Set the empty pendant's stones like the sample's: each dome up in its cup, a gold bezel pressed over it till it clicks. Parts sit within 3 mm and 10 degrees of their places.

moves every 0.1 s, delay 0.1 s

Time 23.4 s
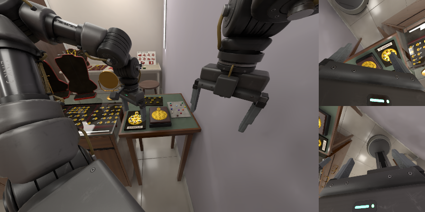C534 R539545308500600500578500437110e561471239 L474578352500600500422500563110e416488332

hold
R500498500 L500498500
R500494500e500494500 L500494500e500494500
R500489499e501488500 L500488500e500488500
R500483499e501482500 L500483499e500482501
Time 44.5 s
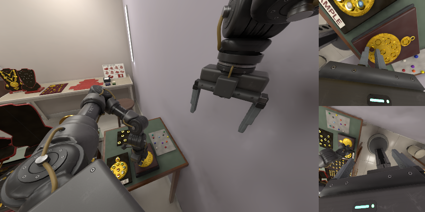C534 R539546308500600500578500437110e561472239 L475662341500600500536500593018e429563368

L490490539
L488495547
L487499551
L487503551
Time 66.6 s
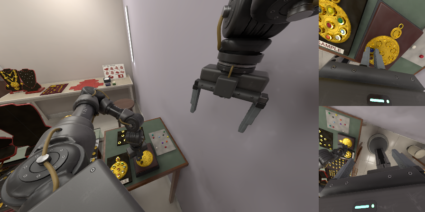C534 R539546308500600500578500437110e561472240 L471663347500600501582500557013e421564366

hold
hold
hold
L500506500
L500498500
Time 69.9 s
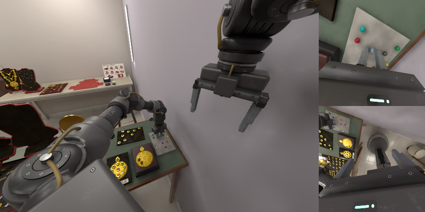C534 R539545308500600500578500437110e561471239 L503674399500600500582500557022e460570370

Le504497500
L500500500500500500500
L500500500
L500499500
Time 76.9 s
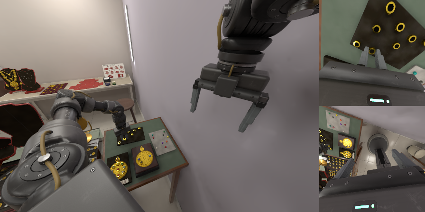C534 R539545308500600500578500437110e561471239 L436669390500600500582500557020e402562355

L539478472500500500500
L543481469
L544484468
L545488467
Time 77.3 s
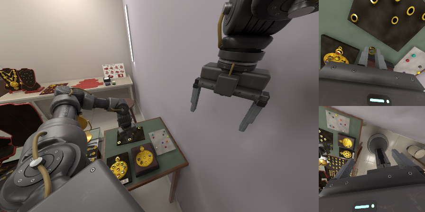C534 R539545308500600500578500437110e561471239 L451659379500600501582500557020e404558357

L546491467
L546493467e539497519
L546495467
L543500469
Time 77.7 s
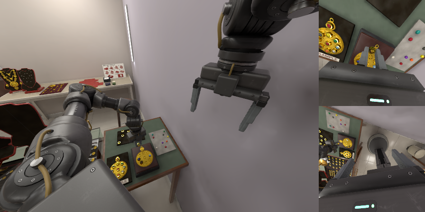C534 R539545308500600500578500437110e561471239 L470655365500600500582500557020e417558363

L538505472
L528507480
L518507487
L508505494
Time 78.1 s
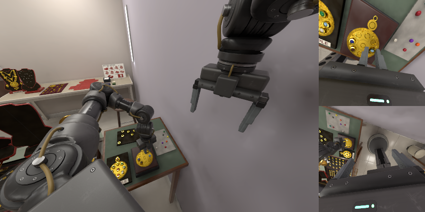C534 R539545308500600500578500437110e560471239 L485656354500600500582500557020e433560369

L502502498
hold
hold
hold
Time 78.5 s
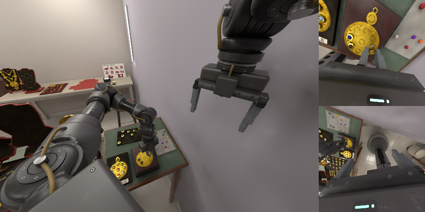C534 R539545308500600500578500437110e561471239 L487658352500600500582500557020e436561369

L500507500
L500513500
L500514499
L500510500
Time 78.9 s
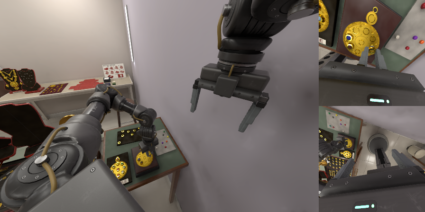C534 R539545308500600500578500437110e561471239 L487660352500600500582500557020e436563370

L500506500
L500504499500500500510
L500502499500500500505
L500500500
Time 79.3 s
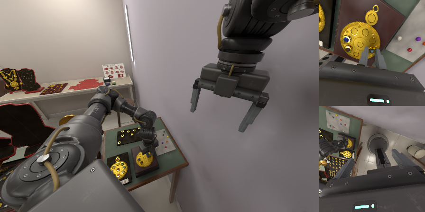C534 R539545308500600500578500437110e561471239 L487664352500600500582500557024e437565369

hold
hold
hold
L500499500
L500494500
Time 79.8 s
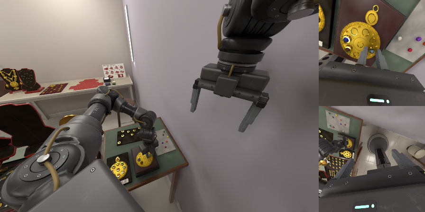C534 R539545308500600500578500437110e561471239 L487664352500600500582500557025e437565369

L500489500e499490501
L500491499
L500496499500500500488
L500501499
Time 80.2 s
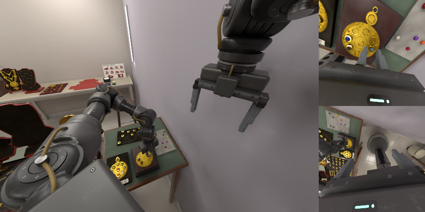C534 R539545308500600500578500437110e561471239 L487661352500600500582500557025e437562369

L500503500
L500504500
L500505500
L500507500
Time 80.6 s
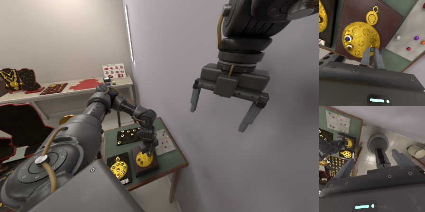C534 R539545308500600500578500437110e561471239 L487661352500600500582500557013e437563369

L500509500
L500512500
L500515500
hold
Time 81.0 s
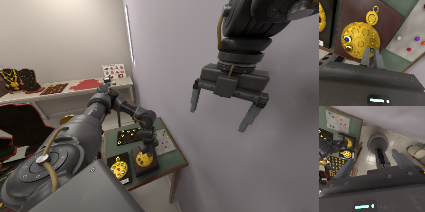C534 R539545308500600500578500437110e561472240 L487663353500600501582499557013e437564370

hold
hold
L500506500
L501498501499499500509
